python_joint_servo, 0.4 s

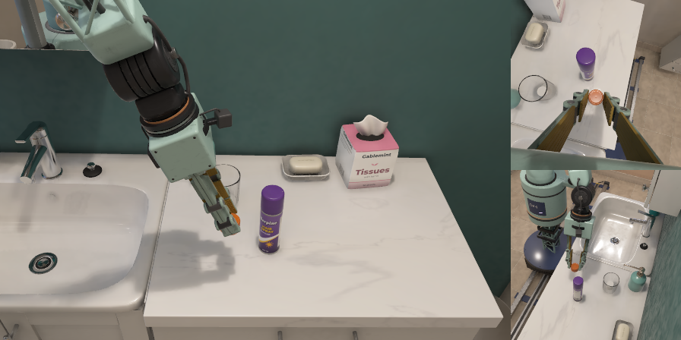R joints -46 30 124 -54 16 -91, 571 447 148, 34 4 -94, 13 -99 1, 38. Torso joints 154. Camera 596 -148 765, 3 76 -64, 100 -2 3
arm.servo_j([-0.797, 0.527, 2.171, -0.938, 0.278, -1.593])
arm.gripper.move(0.038)
torso.move(0.154)

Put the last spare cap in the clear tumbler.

arm.servo_j([-0.838, 0.532, 2.060, -0.387, 0.400, -2.133])
arm.gripper.move(0.029)
